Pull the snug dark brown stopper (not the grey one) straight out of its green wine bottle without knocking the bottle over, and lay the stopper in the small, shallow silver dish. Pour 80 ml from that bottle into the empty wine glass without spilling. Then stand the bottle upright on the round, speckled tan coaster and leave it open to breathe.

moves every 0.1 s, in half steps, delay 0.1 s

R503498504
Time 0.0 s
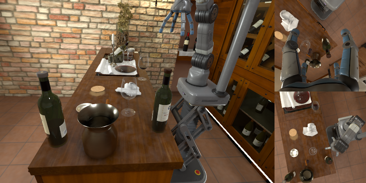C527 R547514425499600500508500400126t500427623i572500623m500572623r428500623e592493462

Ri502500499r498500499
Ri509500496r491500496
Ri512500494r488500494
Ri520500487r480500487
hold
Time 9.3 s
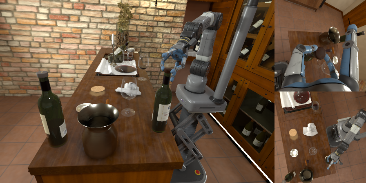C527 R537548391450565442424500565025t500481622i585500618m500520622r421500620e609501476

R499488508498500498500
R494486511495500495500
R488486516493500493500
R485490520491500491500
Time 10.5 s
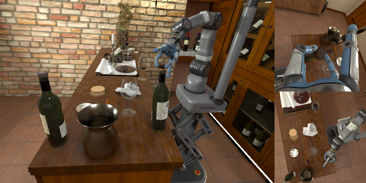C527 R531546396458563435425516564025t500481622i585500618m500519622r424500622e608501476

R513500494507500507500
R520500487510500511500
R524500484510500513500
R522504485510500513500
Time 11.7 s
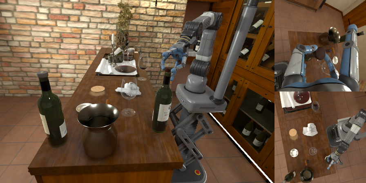C527 R537547391450564442424500565025t500481622i585500618m500519622r424500622e609501476

Rt500499502i495500502m500492499
Rt500467506i492500504m500527506r502500501
Rt500453502i491500504m500545503r502500501
Ri493500503m500548499
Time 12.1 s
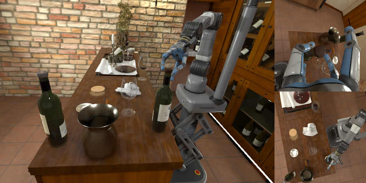C527 R537547391450564442424500565055t500462628i578500621m500530627r426500622e609501476

Rt500477496m500533495
Rt500489497
Rt500493498
Rt500502499i494500500m500496499r506500500
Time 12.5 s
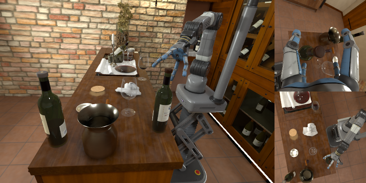C527 R537547391450564442424500565126t500429624i573500623m500571624r427500623e609501476

R500496502498502498500t500512499i488500500m500489499r512500500
R500496502495504497500i488500500m500489500r512500500
R500494502491508495500t500510499i489500499m500490499r511500499
R500494502487512492500t500507500i489500500m500489500r511500500
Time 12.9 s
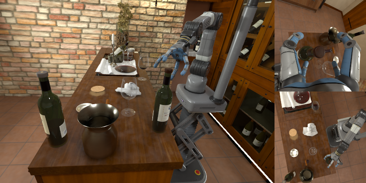C527 R537547391450564441425503566108t500439623i561500623m500560623r439500623e609501476

R500492502484514488500t500505500i488500500m500488500r512500500
R498492500482516485500t500505500i488500500m500488500r512500500
R500492500480516485500t500506500i488500500m500488500r512500500
R500492500480518485500t500508500i489500500m500489500r511500500
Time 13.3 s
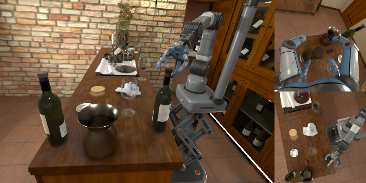C527 R537546390450561439434518573087t500447623i547500623m500547623r453500623e610501476

R500490500480518485500t500509500i495500500m500495500r505500500
R500490500480518485500t500509500i496500500m500496500r504500500
R498490500478518485500t500509500
R498492500480518485500t500507499i484500497m500484497r516500497
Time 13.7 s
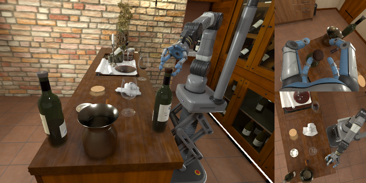C527 R536544389448557437447537577068t500457623i539500623m500539623r461500623e610501477

R500492500480518485500t500503500i499500500m500499500r501500500
R500492500480516487500t500501500
R500492500482514488500r494500501
R500492500486512488500
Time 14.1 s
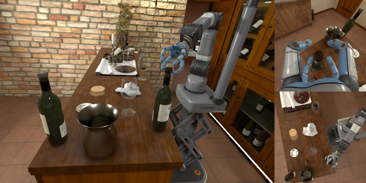C527 R536543389446553435462554575060t500462623i536500623m500535623r464500623e611501477

R500494500491510491500r499500500
R500496502493506495500
hold
hold
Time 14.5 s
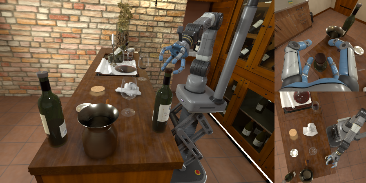C527 R536542388445552435470561574062t500462623i537500623m500537623r462500623e611501477

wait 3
R500500502
hold
hold
R501498504
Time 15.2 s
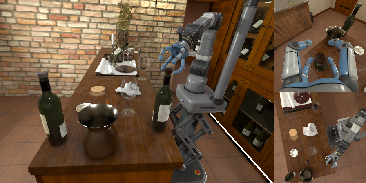C527 R536542388445552435469560574062t500462623i537500623m500537623r462500623e611501477

hold
Rt500506500i494500500m500494500r506500500
Rt500512500i488500500m500488500r512500500
Rt500512500i488500500m500488500r512500500
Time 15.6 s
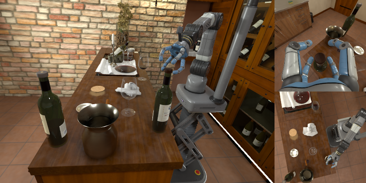C527 R536542388445552435469560574056t500465623i535500623m500535623r465500623e611501477

Rt500512500i488500500m500488500r512500500
Rt500509500i490500500m500498499r502500499
Rt500501499i497500498m500493497r507500497
Rt500501498i495500496m500487495r513500495
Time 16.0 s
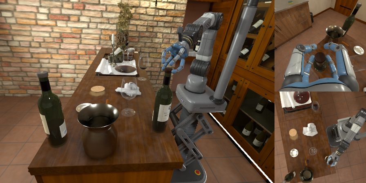C527 R536542389445552435469560574037t500480623i521500623m500530624r470500624e611501477

Rt500503497i493500495m500484494r516500494
Ri494500497
Rt500502499
Ri499500500
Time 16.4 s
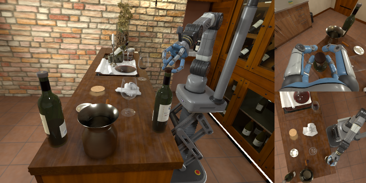C527 R536542388445552435469560574033t500482620i515500619m500528623r471500623e611501477

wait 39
R500496502
R500486502
R501476504
R501466504
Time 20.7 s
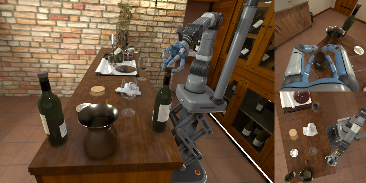C527 R536541388445552435469560574033t500482620i515500619m500528623r471500623e611501477

R503460504
R503462504
R500470502
R500482502
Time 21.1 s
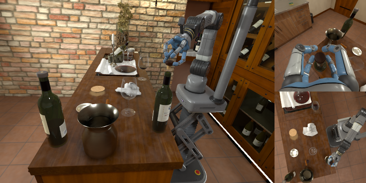C527 R536534388445552435469560574033t500482620i515500619m500528623r471500623e611501478

hold
hold
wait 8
R501486504
R499474504
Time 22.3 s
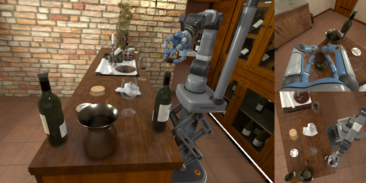C527 R536532388445552435469560574033t500482620i515500619m500528623r471500623e611501478

R483472511500502500500
R462478518500506500500
R437496525502508498500
R418514532503510495500
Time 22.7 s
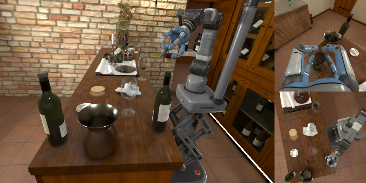C527 R532528390444552436471560574033t500482620i515500619m500528623r471500623e610501477

R405528538501512496500
R399540541501514496500
R396550546501514496500
R396554546500512498500
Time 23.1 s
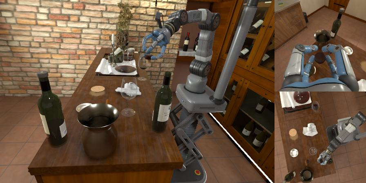C527 R512534397441555442480560577033t500482620i515500619m500528623r471500623e601502471

R396556548498512500500
R398560547498512500500
R401562545498512500500
R407562544498512500500
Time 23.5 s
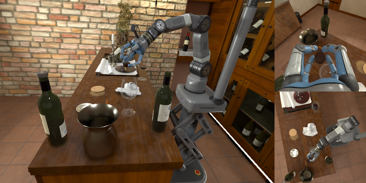C527 R489547407437556447487561579033t500482620i515500619m500528623r471500623e587506467

R415560541498512502500
R423558538499510504500
R430556534499508504500
R436556532499508504500
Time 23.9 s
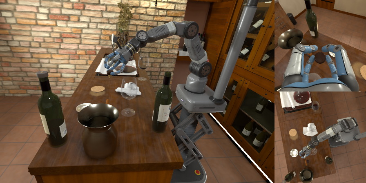C527 R469560416432555451493561579033t500482620i515500619m500528623r471500623e572515465

R438560529499508504500
R435566528501508504500
R431578526501508506500
R429590525501506506500
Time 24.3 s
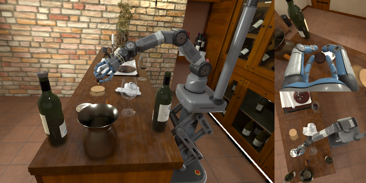C527 R455574422429554455496561579033t500482620i515500619m500528623r471500623e560526465

R438592519501504504500
R451590509501504504500
R466574501
R479558495
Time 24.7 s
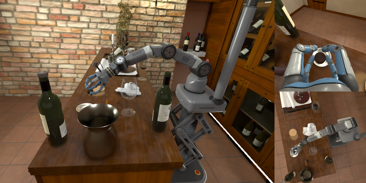C527 R441595426426552458498560580033t500482620i515500619m500528623r471500623e548546464

R489542494
R495528497
R500512500
hold
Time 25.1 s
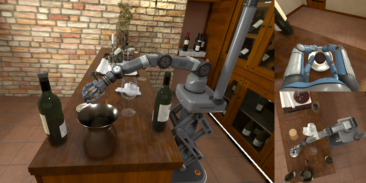C527 R437605425425552458498560580033t500482620i515500619m500528623r471500623e545557463

hold
hold
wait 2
R502496502
hold
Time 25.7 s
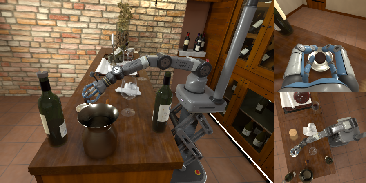C527 R437606425425552459498561580033t500482620i515500619m500528623r471500623e545558463

hold
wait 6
R502504502
R502512502
R500518500
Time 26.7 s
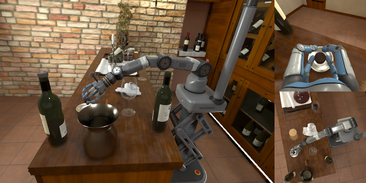C527 R437607425425552458498560580033t500482620i515500619m500528623r471500623e545559463

R500522500
R500522502
R500516502
R502510502
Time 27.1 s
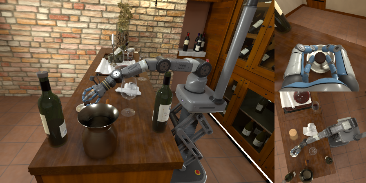C527 R437612424425552458498560580033t500482620i515500619m500528623r471500623e544564463

R502506502
hold
hold
hold
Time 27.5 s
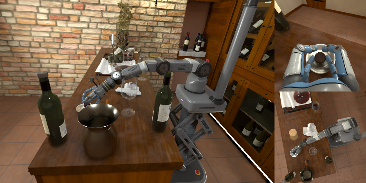C527 R436613424425552458497560580033t500482620i515500619m500528623r471500623e544566463

hold
Rt500497500i504500501m500489496r511500496
Rt500490502i512500503m500498499r502500499
Rt500484503i519500504m500506500r495500500
Rt500486502i517500503m500507500r494500500
Rt500492501m500507500r494500500
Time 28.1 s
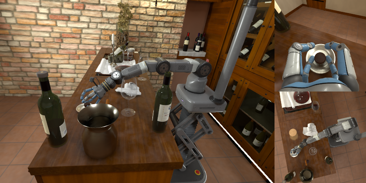C527 R436613424425552458498561580049t500470623i528500622m500531623r468500623e544566463

Rm500504500
Rm500501500r499500500
hold
R505490503
R505482503
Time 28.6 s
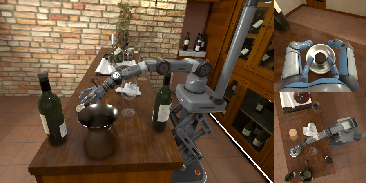C527 R436613424425552458498561580058t500465623i535500623m500536623r464500623e544566463

R505472503
R507464505
R511456508
R516452510
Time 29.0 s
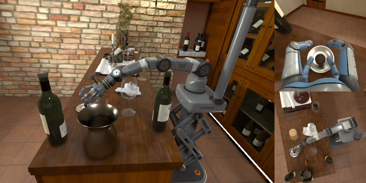C527 R437608424425551458497561580058t500465623i535500623m500536623r464500623e544561463

R516460510
R513472508
R509484505
R505492503
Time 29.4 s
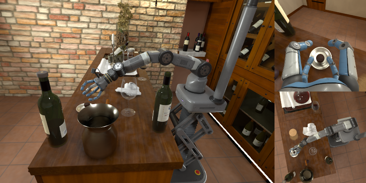C527 R439600426425551458497560580058t500465623i535500623m500536623r464500623e546551464

hold
hold
R505482505498502500500t500490500i510500500m500509500r491500500
R509464509t500478500i522500500m500521500r479500500
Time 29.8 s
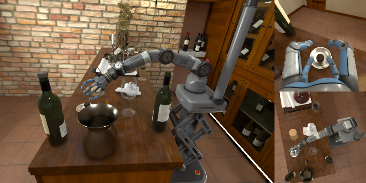C527 R440600426425552459498561580059t500464623i536500623m500536623r464500623e547550464

R522442511510492501500t500469500i532500500m500532500r468500500
R534428513524482500500t500473500i529500500m500529500r471500500
R542426512537480503500i518500499m500518499r482500499
R546430511546480507500
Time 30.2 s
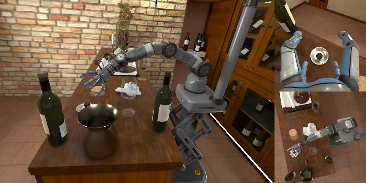C527 R444587428428556459491551585126t500431624i569500624m500570624r431500624e550540465

R550434509551480515500
R556436508552480521500
R562438507551480529500
R568438506548478535500
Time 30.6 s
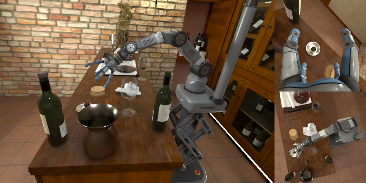C527 R455573429425560470473514595126t500427623i573500623m500573623r427500623e560525464

R578438507541476543500
R586440506534474550500
R589450503527482549500
R589460501522492543500
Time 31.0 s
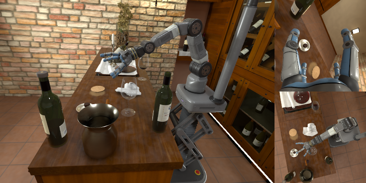C527 R472560430413540470459476588126t500427623i573500623m500573623r427500623e578510467

R589470501522500539500
R592476497523506535500
R596484492522512529500
R596494490524516523500
